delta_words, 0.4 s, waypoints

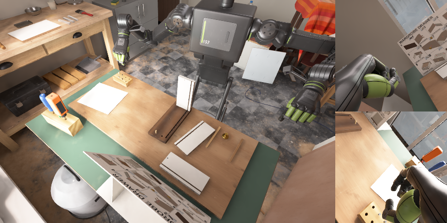R -230 596 906, 0 100 -3, -22 -3 -98, 9, tips 17 30 106, 18 64 107, 6 43 74, -10 40 66, -21 39 59. L 404 489 383, -33 86 -39, 56 51 66, 0, tips 35 -65 102, 20 -42 64, 5 -40 64, -10 -38 59, -22 -38 55. Base. Camera 1594, 1 74 67, 100 -1 0

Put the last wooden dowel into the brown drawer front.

R left 77 down 100 away 80 tipaway 1 cw 6 open 1t500500500i500500500m500501499r500500499l500500500 L right 0 tipaway 0t500500500i500500500m500500500r500500501l500501500 B500500500
